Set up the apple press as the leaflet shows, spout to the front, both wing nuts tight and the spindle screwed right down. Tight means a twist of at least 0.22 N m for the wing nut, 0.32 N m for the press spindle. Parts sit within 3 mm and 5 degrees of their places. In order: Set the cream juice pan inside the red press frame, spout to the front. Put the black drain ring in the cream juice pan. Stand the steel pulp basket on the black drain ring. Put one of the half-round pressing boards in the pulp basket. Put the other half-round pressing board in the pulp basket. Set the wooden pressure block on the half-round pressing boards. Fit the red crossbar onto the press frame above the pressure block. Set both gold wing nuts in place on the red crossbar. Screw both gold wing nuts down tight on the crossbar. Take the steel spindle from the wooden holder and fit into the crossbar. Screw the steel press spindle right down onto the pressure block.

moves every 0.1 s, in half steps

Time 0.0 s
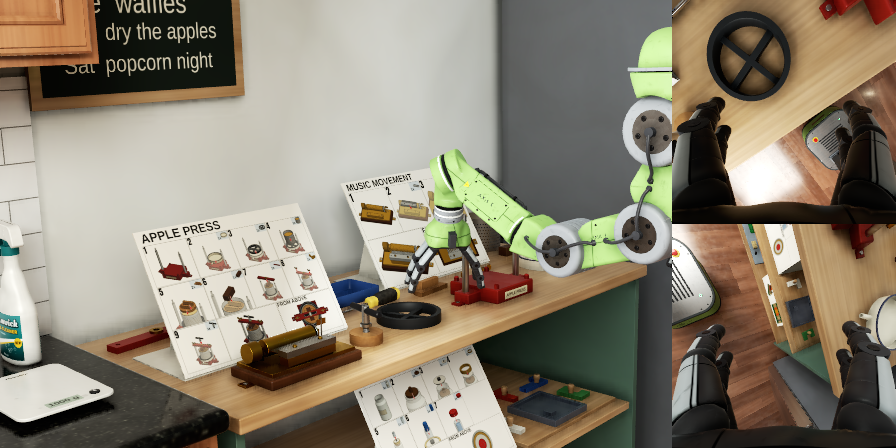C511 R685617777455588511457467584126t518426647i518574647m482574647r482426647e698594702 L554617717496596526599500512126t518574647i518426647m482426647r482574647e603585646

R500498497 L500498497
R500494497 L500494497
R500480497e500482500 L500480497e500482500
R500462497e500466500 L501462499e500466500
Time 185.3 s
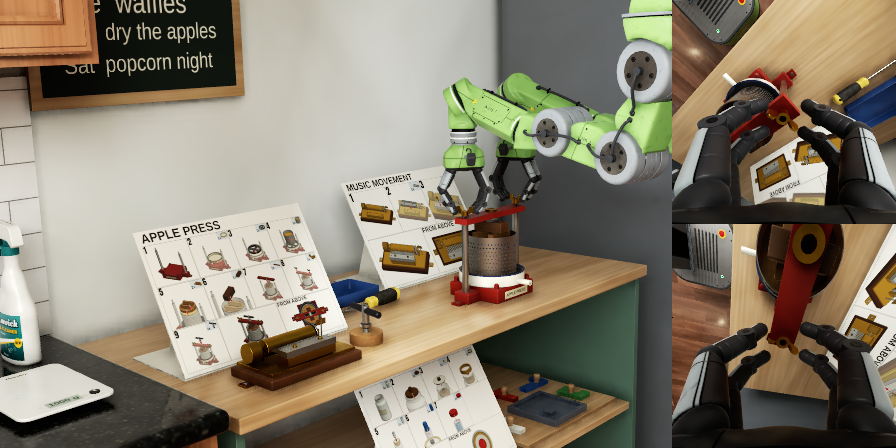C511 R608587803499600501409499541035t519475646i518526646m482526647r482475647e669546759 L572587768500600501401500483035t519526646i518475646m482475647r482525647e614538704

R504502498500372500500e498498503 L504500495500372500500e498506503
R501498498500372500500 L503496500500374500500
R501498498501372498500e494506505 L503498500500374500500e498492503
R501498498501374498500 L501498498500372500500e498494503
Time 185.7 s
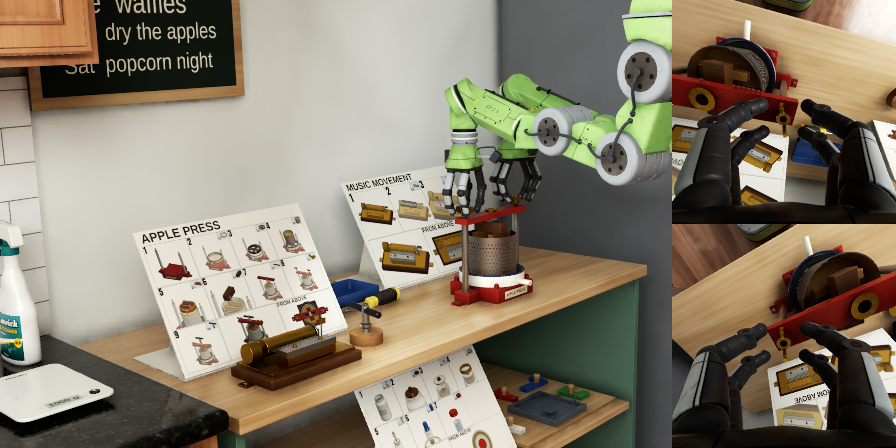C511 R608587802499600500407499464035t519475646i518526646m482526647r482475647e669547759 L572587768500600501442500419035t519526646i518475646m482475647r482525647e615538703

R501498498500374500500e492508507 L501500498500372500500e496500505
R502498497500374500500e495500506 L501498498500374500500e496500505
R502496497500374500500e498494503 L502498497501374498500e496498505
R502498497500372500500e496496502 L502498497501374498500e498496503
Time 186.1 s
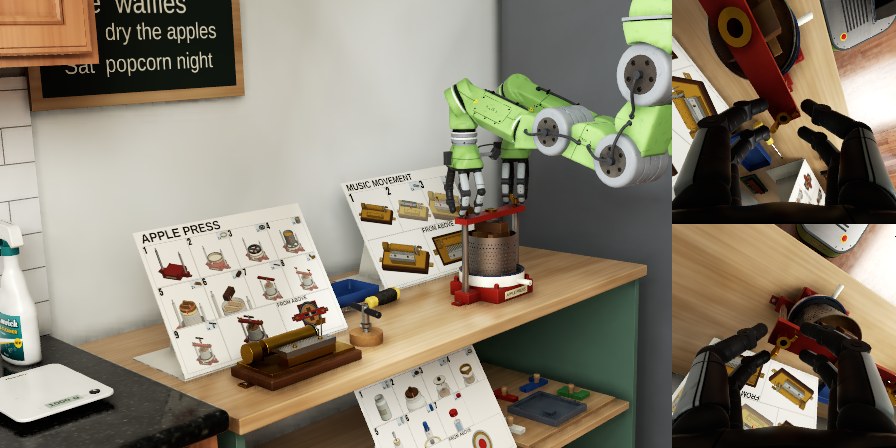C511 R608587802500600499480499402035t519475646i518526646m482526647r482475647e668547759 L572587768500600500538500408035t519526646i518475646m482475647r482525647e615538704

R502498497500372500500e495496504 L502498497500374500500e496498505
R502498497500374500500e496496502 L502498497500374500500e496500505
R501500498502374501500e494498501 L502500497500372500500e498498503
R501498498502372501500e497498500 L501498498500372500500e496500505
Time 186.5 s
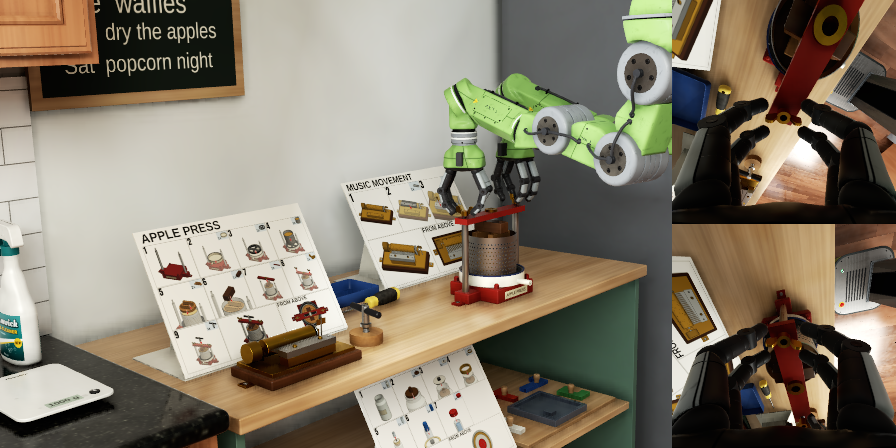C511 R608587802500600499565499424035t519475646i518526646m482526647r482475647e668547760 L572587768500600500596500472035t519526646i518475646m482475647r482525647e614537704

R502498497502374501500e498492499 L501498498500374500500e495504506
R502498497500374500500 L501498498500374500500e499500502
R502498497500374500500e494504505 L502498497502372501500e499498502
R502500497500372500500e494504505 L502500497500372500500e499496502
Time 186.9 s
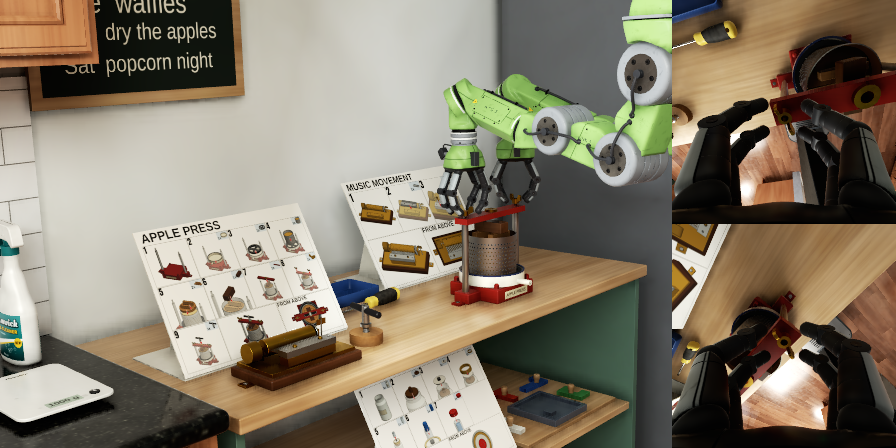C511 R608587802501600499600499492035t519475646i518526646m482526647r482475647e668547759 L572587768500600500588500548035t519526646i518475646m482475647r482525647e614538704

R503496500500382503500 L501498498500382500500
R503498500500424503500 L502498497500424500500
R503500500500468500500e495516506 L504498498500468500500e498504503
hold
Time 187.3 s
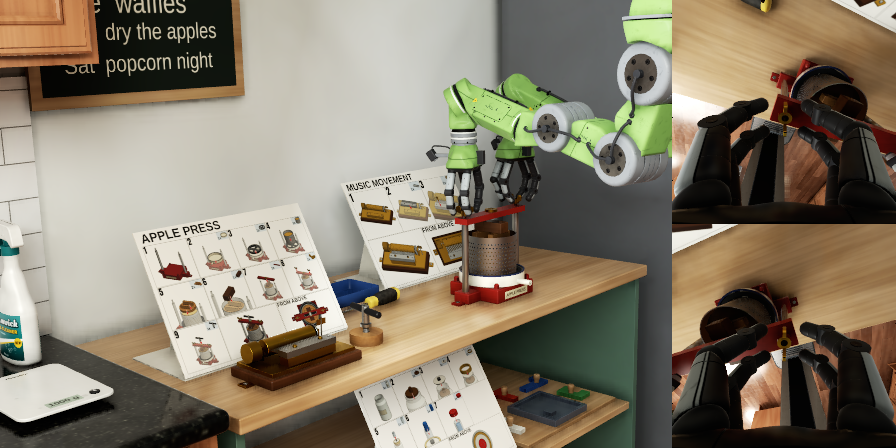C511 R608587803500600500588500547035t519475646i518526646m482526647r482475647e667550760 L572587767501600500547500588035t519526646i518475646m482475647r482525647e614536704

R502498497
hold
Rt500502500i500498500m500496499r500503500 Lt500498500i500503500m500503500r500497500
Rt500507500i500492500m500491499r500508500 Lt500493500i500508500m500509500r500491500
Rt500511500i500489500m500487500r500512500 Lt500489500i500512500m500512500r500488500
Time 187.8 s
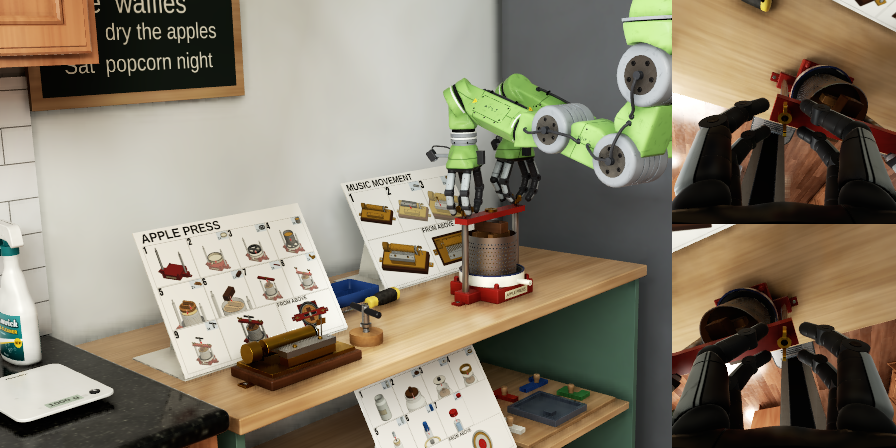C511 R608587802500600500588500547031t519477646i518524646m482523646r482477647e667550760 L572587768501600500548500588030t519524646i518477647m482477647r482523647e614537704

Rt500511500i500489500m500489500r500512500 L501498498t500489500i500512500m500512500r500488500
Rt500502500i500496499m500496499r500505499 Lt500491500i500505500m500506500r500494500
Rt500513495i500479492m500480491r500521491 Lt500496501i500505500m500505500r500495500
Rt500503500i500497500m500497500r500503500 Lt500499499i500504498m500505498r500495498
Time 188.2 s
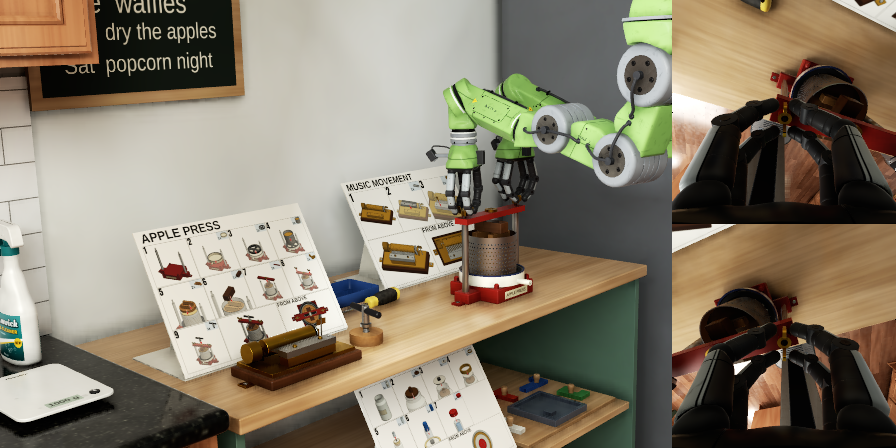C511 R608587802500600500588500547009t519487645i518512645m482511645r482490645e667550760 L572587768501600500548500588009t519512646i518487647m482488647r482512647e614537704

Rt500502501i500499502 Lt500491496i500516493m500516493r500484493
Rt500500501i500497499m500497499r500504498 Lt500497499i500503499m500503499r500497499
Rt500512494i500480490m500480490r500521489 Lt500492498i500509497m500510496r500489496
Rt500522487i500468480m500468480r500532480 Lt500488495i500517492m500518491r500480490
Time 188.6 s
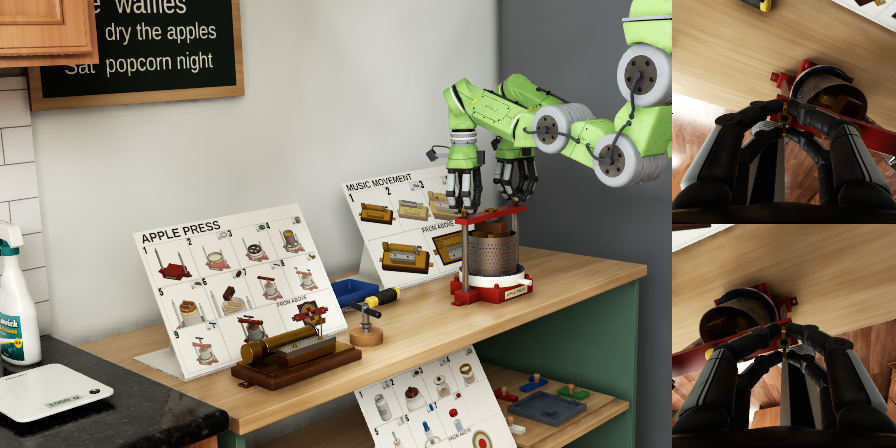C511 R608587802500600499588500547000t519491645i518508645m482508645r482492645e667550760 L572587768501600500548500588001t519509645i518492645m482492645r482509646e614537704

Rt500517491i500474485m500474485r500527485 Lt500487494i500518491m500519490
R501496498502508501500t500514493i500478488m500477488r500524487 L501498496500508500500t500491496i500513494m500514493r500485493
R502496497502550501500t500513494i500480490m500479490r500522489 L501498496502550501500t500494497i500509496m500510495r500489495
R502496497500596500500t500512495i500482491m500481491r500520490 L501498496502596501500t500496498i500506497m500507497r500492496
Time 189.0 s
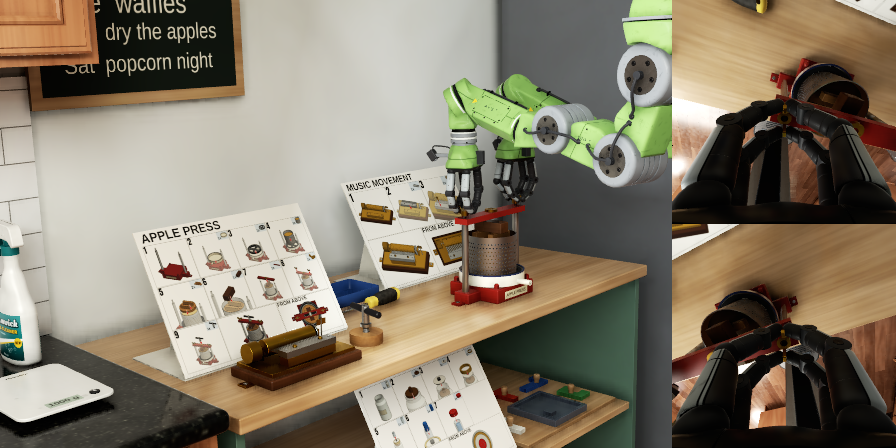C511 R608587803500600500591500542000t519492645i518506644m482508645r482494645e668550760 L572587768501600500552500585000t519508645i518493645m482493645r482508646e614538704

R501496498500622500500t500511495i500484492m500482491r500518491 L502498497500622500500t500498499i500504498m500505498r500494497
R502498497500626500500t500509495i500486493m500484492r500516492 L502500497500626500500t500498499i500503499m500504499r500495498
R502498497500626500500t500507497i500489495m500487494r500513494 L502500497500628500500m500503499
R502498497500628500500t500506497i500491496m500489495r500511495 L502500497500628500500i500505498m500504498r500493497
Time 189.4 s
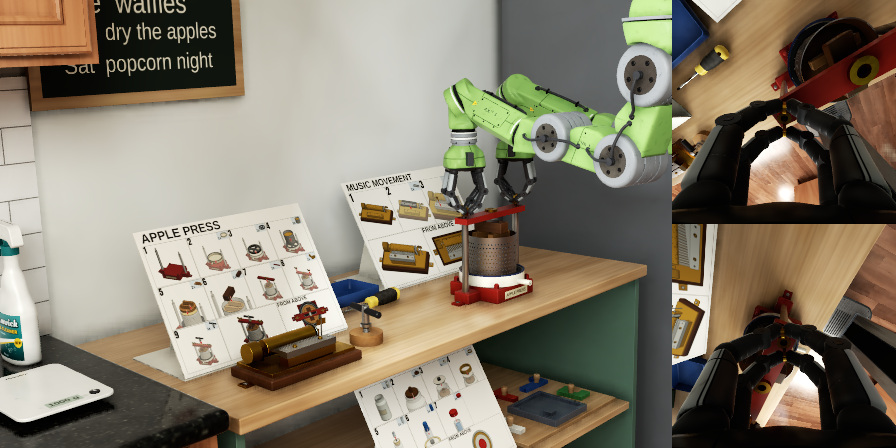C511 R608587802500600499587500451000t518491645i518507645m482508645r482493645e669545759 L572587768500600500600500507001t519508645i518492645m482493646r482509646e614541704

R501498498501628498500t500505498i500493497m500490496r500510496 L502500497500626500500m500505498
R502498497501626498500t500505498m500491496r500509496 L502500497500626500500
R502498497500626500500t500504498i500494497r500508496 L502500497500628500500
R502498497500626500500t500504498m500492496e500482500 L502498497500628500500i500506497m500506497e498506503
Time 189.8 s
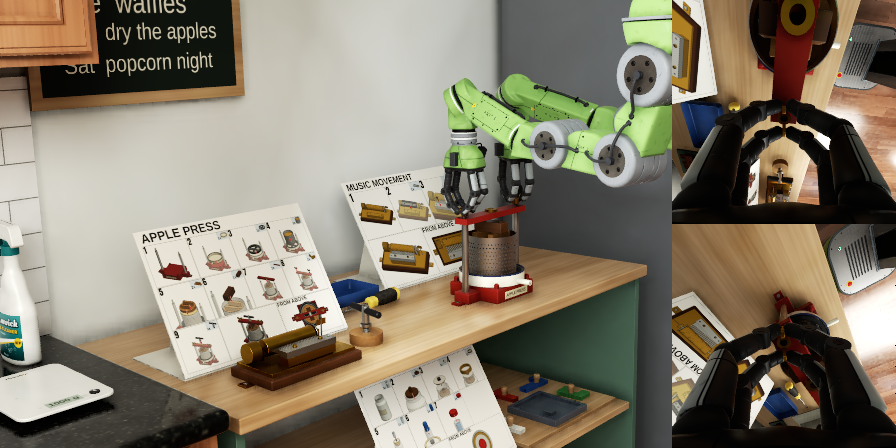C511 R608587803500600500515500401000t518491646i518507645m482508645r482493645e670539758 L572587768500600500568500426001t519508645i518492645m482492645r482509646e613545705

R502498497500626500500i500495498m500493497r500507497 L502498497500626500500t500497499i500507497r500493497
R502498497500628500500m500492497e496494502 L501500496500626500500m500507497e499498502
R502498497500628500500t500505498i500494497m500490496r500509496e495500504 L502498494500626500500i500508497r500492497e498496503
R502498497500626500500t500506498i500493497e495502504 L502498494500628500500e496496502
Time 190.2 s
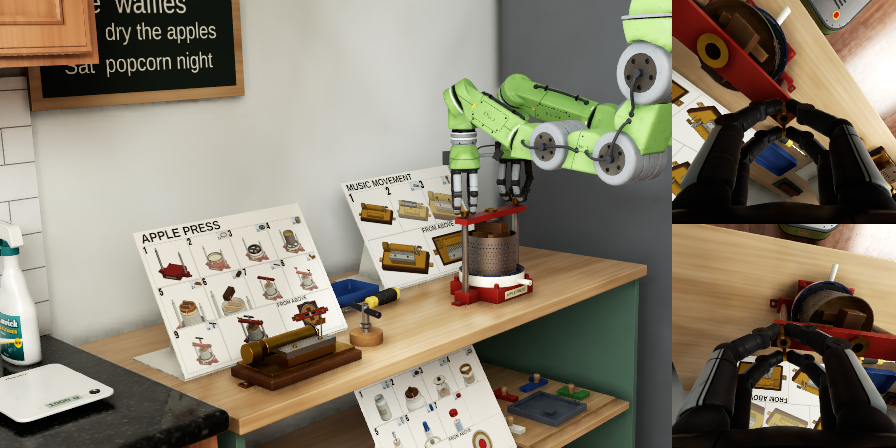C511 R608587803500600500432500427000t518491645i518507645m482509645r482493645e671538758 L572587768500600500485500401000t519508645i518491645m482492645r482508645e613545705

R502498497500626500500e495500504 L502500497500628500500i500507497e499500502
R502498497500626500500e494502505 L502498497500626500500t500498499i500506498m500506498r500494498e498496503
R502498497500628500500t500505498i500494497m500491496e495496504 L502498494500626500500i500505498m500505498r500495498
R502498497500628500500t500504498i500495498m500492497r500507497e495496504 L501500496500628500500t500499499e498504503
